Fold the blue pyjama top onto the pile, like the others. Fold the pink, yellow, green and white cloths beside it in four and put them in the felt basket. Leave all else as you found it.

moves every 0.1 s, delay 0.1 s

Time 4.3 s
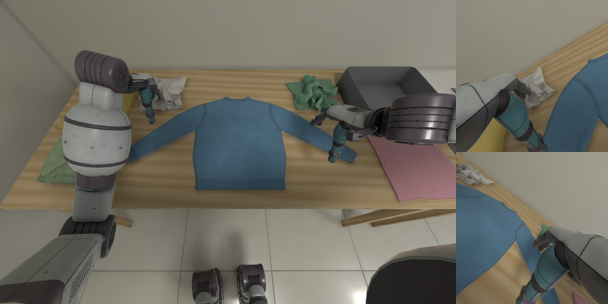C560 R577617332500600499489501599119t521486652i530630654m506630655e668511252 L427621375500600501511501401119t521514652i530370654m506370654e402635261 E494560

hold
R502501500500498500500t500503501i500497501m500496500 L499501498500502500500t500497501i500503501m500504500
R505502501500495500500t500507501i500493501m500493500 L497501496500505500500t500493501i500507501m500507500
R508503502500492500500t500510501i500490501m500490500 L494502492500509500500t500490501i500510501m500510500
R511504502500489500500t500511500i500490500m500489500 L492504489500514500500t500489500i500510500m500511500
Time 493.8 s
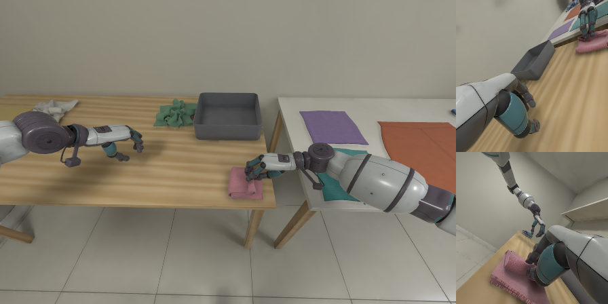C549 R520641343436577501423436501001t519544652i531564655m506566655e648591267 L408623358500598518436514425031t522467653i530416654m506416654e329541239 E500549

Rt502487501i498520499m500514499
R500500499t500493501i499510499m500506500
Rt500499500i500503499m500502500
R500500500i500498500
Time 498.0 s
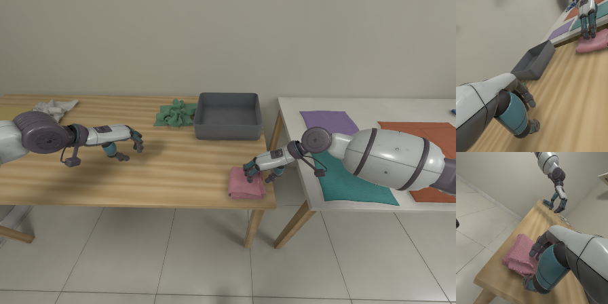C549 R529644343483598501402483501049t521523653i530593655m506593654e651571278 L408623358500598518436514425031t522467653i530416654m506416654e329541239 E500549

R500500500
R499501500
R499504500
R500508500
R500509500
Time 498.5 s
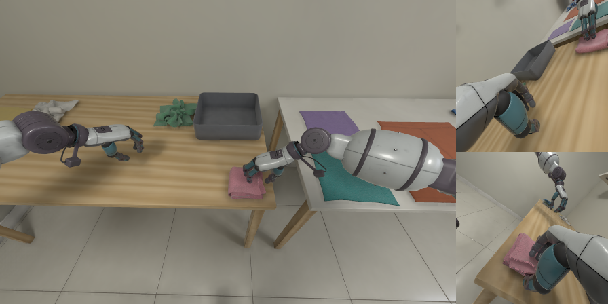C549 R529645343483598500402483501049t521523653i530593655m506593654e650572278 L408623358500598518436514425031t522467653i530416654m506416654e329541239 E500549

R500508500
R500505500
hold
hold
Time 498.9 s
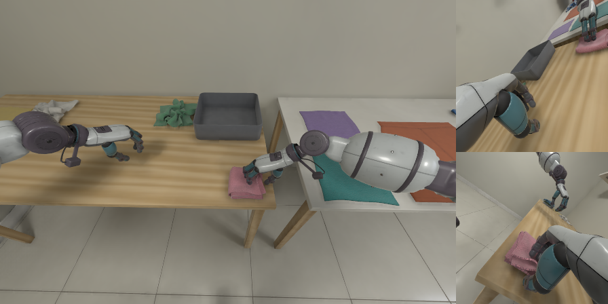C549 R529647343483598501402483501049t521523653i530593655m506593654e650573278 L408622358500598518436514425031t522467653i530416654m506416654e329541240 E500549

hold
Rt500503500i500497500m500497500
R499503500500500501500t500505500i500495500m500496500
R498503500500500502500m500496500
R498503500500500502500t500504500i500495500m500495500
R498503500500500502500t500504500i500495500m500496500
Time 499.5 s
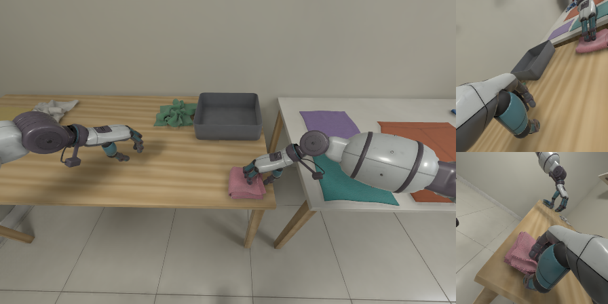C549 R528647343481598501402481501043t521526653i530590655m506590654e650573278 L408622358500598518436514425031t522467653i530416654m506416654e329541240 E500549

R498503500i500495500m500496500
R498503500500500502500t500504500i500494500m500495500
R497503500t500504500i500494500
R498504500500500502500i500494500m500495500
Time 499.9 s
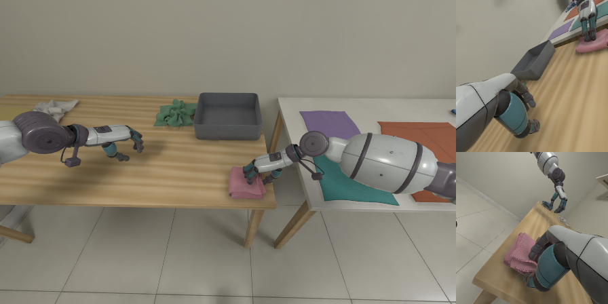C549 R527647343479598501402479501036t521529653i529585655m506586654e650574278 L408622358500598518436514425031t522467653i530416654m506416654e329541240 E500549

R498504500t500504500i500493499m500495500
R498504500500500502500t500504500i500493499m500495500
Rt500504500i500493499m500495500
R498504500499500502500t500504500m500495500
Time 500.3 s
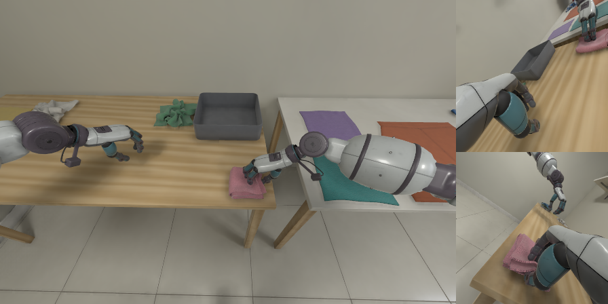C549 R526647343477597501403477501027t521532653i529579655m506581654e649575278 L408622358500598518436514425031t522467653i530416654m506416654e329541240 E500549

R498505500t500505500i500495500m500495500
R498505500500500502500t500505500i500495500m500495500
Rt500505500i500495500m500495500
R498505500500500502500t500506500i500494500m500494500
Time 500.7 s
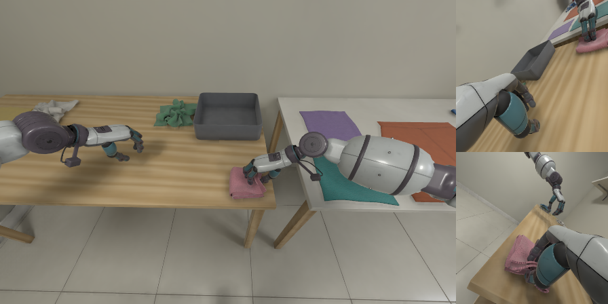C549 R525647343475597501403475501019t521536653i529575655m506576655e649576277 L408622358500598518436514425031t522467653i530416654m506416654e329541240 E500549

Rt500506500i500493500m500494500
R499506500t501507499i500493499m500493499
Rt501502499i500491499m500498499
Rt501508498i500493498m500496498
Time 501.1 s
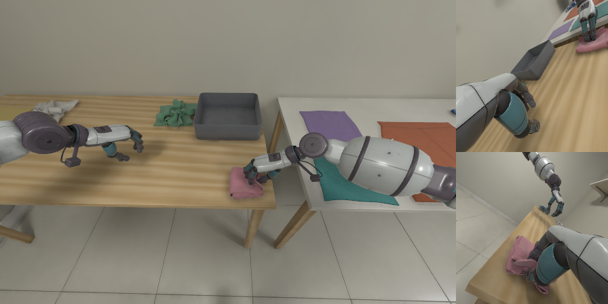C549 R525647343473596501404473501013t521538654i529570656m506572656e649577277 L408622358500598518436514425031t522467653i530416654m506416654e329541240 E500549

Rt502518495i500487495m500493497
Rt503529491i499482492m501490496
Rt504531489i499480491m501489496
hold
